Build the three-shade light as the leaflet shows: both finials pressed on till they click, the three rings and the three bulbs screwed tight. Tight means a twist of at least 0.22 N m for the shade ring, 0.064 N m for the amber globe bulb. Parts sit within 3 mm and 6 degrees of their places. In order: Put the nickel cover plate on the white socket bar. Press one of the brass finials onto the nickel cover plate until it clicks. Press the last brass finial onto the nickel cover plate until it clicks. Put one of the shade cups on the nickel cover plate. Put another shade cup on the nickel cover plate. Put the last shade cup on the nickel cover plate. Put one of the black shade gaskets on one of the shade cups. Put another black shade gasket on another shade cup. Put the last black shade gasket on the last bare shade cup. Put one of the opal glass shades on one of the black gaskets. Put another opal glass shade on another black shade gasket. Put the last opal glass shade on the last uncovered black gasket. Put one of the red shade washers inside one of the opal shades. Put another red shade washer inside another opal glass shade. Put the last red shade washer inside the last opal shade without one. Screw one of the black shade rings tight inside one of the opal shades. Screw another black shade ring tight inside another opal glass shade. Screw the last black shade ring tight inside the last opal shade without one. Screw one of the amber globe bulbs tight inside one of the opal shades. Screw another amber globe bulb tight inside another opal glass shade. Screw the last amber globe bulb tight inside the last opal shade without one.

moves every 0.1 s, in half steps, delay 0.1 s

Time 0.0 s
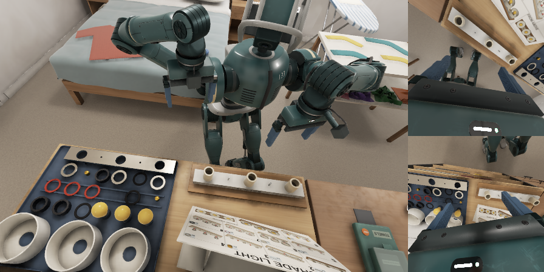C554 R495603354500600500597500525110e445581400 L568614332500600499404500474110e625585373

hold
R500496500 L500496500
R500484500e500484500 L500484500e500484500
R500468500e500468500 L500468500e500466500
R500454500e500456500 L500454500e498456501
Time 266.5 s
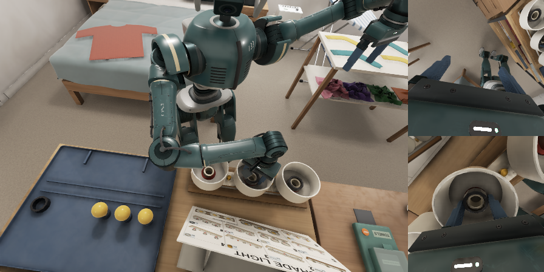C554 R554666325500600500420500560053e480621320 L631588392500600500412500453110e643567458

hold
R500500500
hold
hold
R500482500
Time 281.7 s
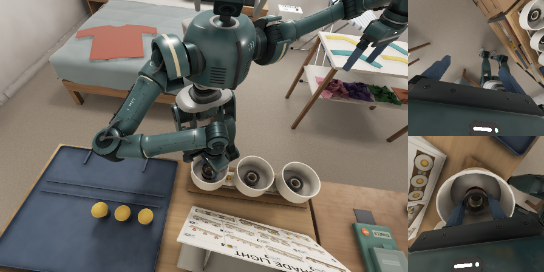C554 R514663328500600500444500583051e440622326 L631587392500600500412500453110e643567458

hold
R502502500500500500514
R502502500500500500509
hold
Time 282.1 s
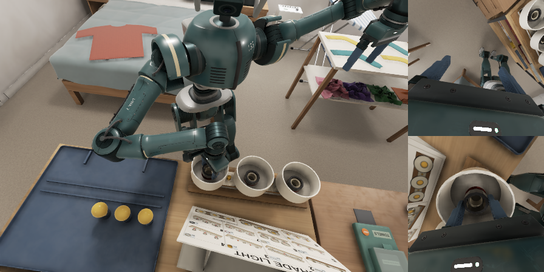C554 R514663328500600500445500584057e441622326 L631588392500600500412500453110e643567458

hold
R500500500500492500500
R500500500500454500500
R500498500500416500500
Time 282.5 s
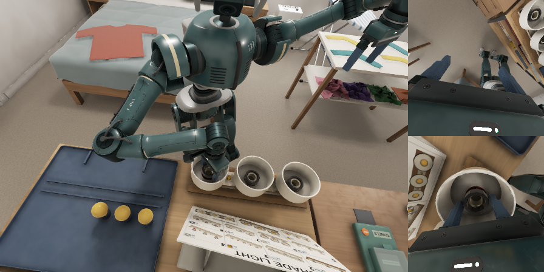C554 R514664328500600500440500580060e441622326 L631588392500600500412500453110e643567458

R500498500500396500500
R500500500500392502500
R498500500500390502500
R500500500502390500500e496486498
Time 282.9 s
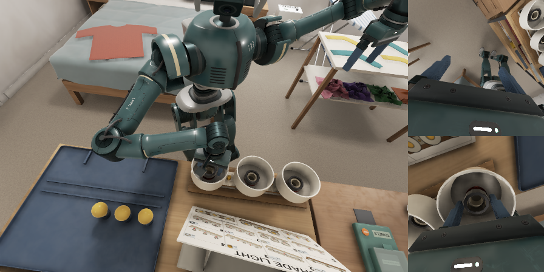C554 R514663329500600500401500517060e441621326 L631588392500600500412500453110e643567458

R500500500502392500500
R500500498500392500500
R500500500500392500500
R500500500500392500500
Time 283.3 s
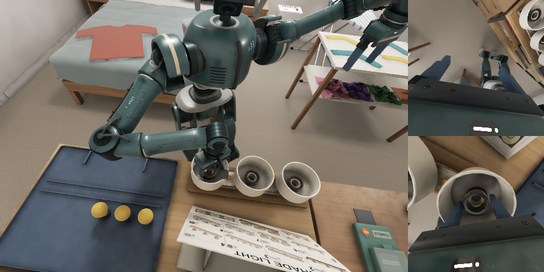C554 R514663328500600500426500433060e440618325 L631588392500600500412500453110e643567458

R500500500500390502500
R500500500502390502500
R500500500502392502500
R500500500502392500500
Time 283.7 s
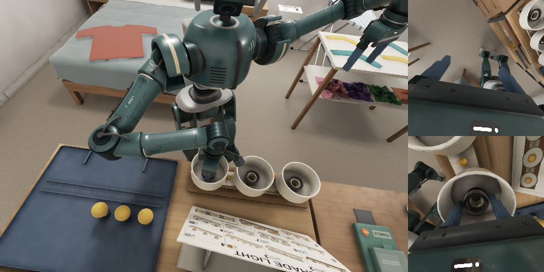C554 R514663328500600500487500401060e440617325 L631588392500600500412500453110e643567458

R500500500500390500500e496486498
R500500500500390500500
R500500500502392502500
R500500500502392502500
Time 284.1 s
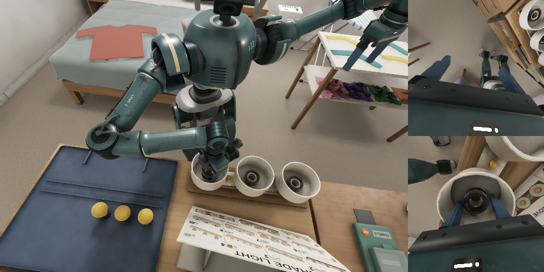C554 R514663329500600499563499422060e440615325 L631587392500600500412500453110e643566458

R500500500502392500500
R500500500502392500500
R500500500500390500500
R500500498500390500500
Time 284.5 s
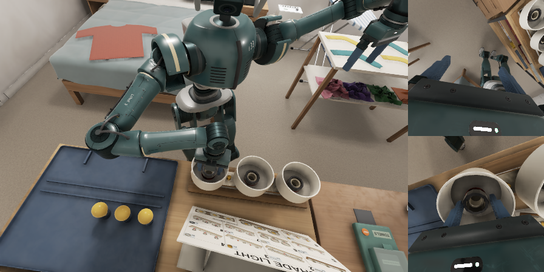C554 R514663329500600500600500491060e440614325 L631588392500600500412500453110e643566458

R498500498500392502500
R498500500500392502500
R500500500502390502500
R500500500502398502500e500490498
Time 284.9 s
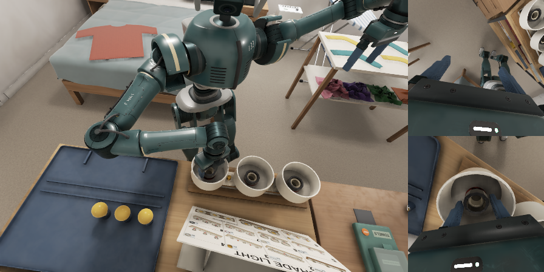C554 R514663328500600500568500573060e440613324 L631588392500600500412500453110e643566458

R500500500500436500500
hold
hold
R500500500500500500500
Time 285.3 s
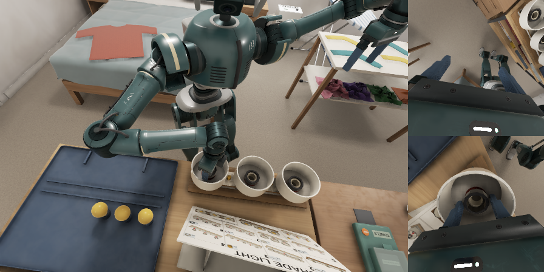C554 R514663328500600499545501589060e439612324 L631588392500600500412500453110e643566458

hold
hold
R500500500500500500486
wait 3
R500500500500508500500
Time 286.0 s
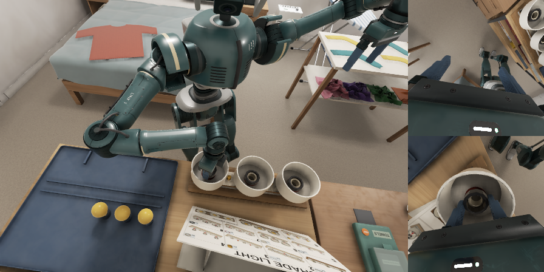C554 R514663329500600499545500589052e439612324 L631588392500600500412500453110e643566458

R500500500500548500494
R500500500500588500500
R500502500500608500500
R500502500498612500500
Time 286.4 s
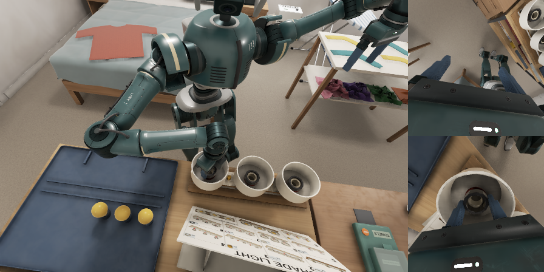C554 R514663329500600500572500570052e440613324 L631588392500600500412500453110e643566458

R500502500498614498500
R500502500498614498500e500500500
R500502500498614500500
R500502500498614498500
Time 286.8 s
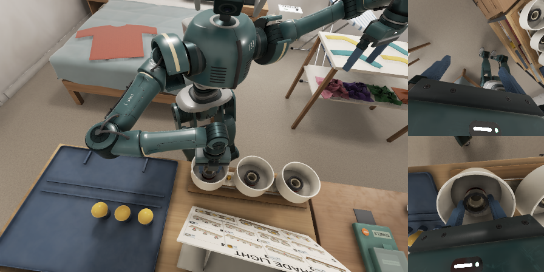C554 R514663328500600500600500494052e440614325 L631588392500600500412500453110e643566458

R500502500498614498500
R500500500498612500500
R502500500498612498500
R502500500498614498500
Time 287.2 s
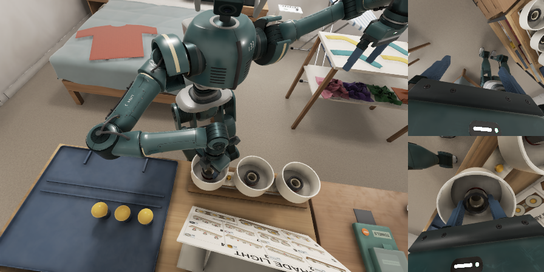C554 R514664329500600500562500422052e440615325 L631587392500600500412500453110e643567458

R502500500498614498500
R502500500496614498500
R502500500496614500500e500502500
R502500500496612500500
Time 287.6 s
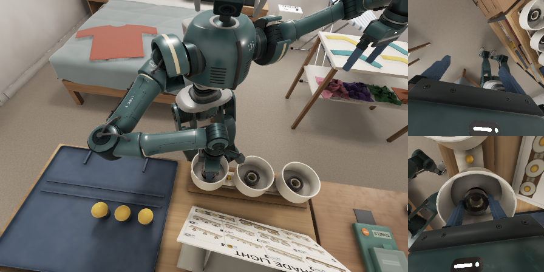C554 R514664329500600501483501401052e440617325 L631587392500600500412500453110e643567458

R500500500496612500500
R500500500496614500500
R500500500498614500500
R502500500498614500500
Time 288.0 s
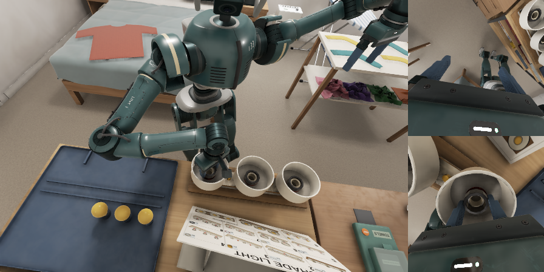C554 R514664329500600500416500446052e440619326 L631588392500600500412500453110e643566458

R502500500498614500500
R502500500498612500500
R502500500498612500500e502504500
R500500500498606500500
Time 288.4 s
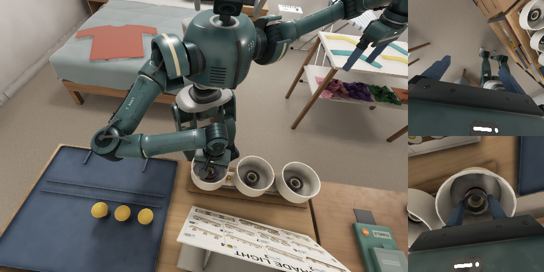C554 R514664329500600500404500527052e440621326 L631588392500600500412500453110e643566458

R500500500498568500500
hold
hold
hold
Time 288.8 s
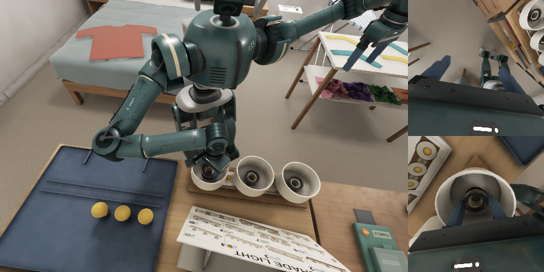C554 R514664329500600500429500570052e440622326 L631588392500600500412500453110e643566458

R502500500500500500514
R502500500500500500508
hold
hold
